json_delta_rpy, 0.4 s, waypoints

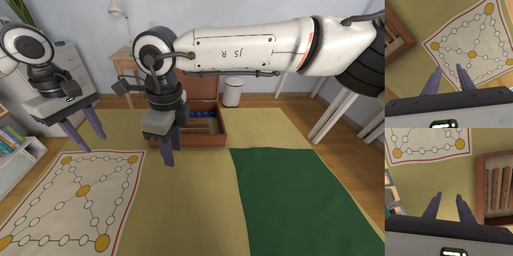R 403 53 112, 1 0 -100, 96 -27 1, 44. L 449 295 113, 0 0 -100, -91 41 0, 45. Base. Head 0 42. Camera 154 0 432, 74 0 -67, 0 -100 0

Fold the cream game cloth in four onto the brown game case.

{"right": {"position": {"x": -71.1, "y": 41.0, "z": -9.7}, "rotation": {"roll": -0.1, "pitch": 0.0, "yaw": -3.7}}, "left": {"position": {"x": -0.1, "y": 0.2, "z": 0.0}, "grip": 0.36}, "base": {"forward": -0.2, "left": 0.0, "turn_left": 0.0}}
